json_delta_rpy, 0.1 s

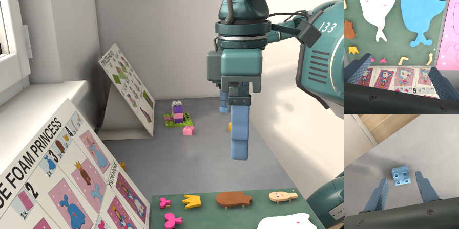R 363 -508 40, 0 0 -100, 10 100 0, 52. L 287 384 269, 0 0 -100, 0 100 0, 110. Base. Camera 281 865 461, 20 -93 -32, -98 -19 -4

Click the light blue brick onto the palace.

{"right": {"position": {"x": 0.3, "y": 0.1, "z": -6.1}}}
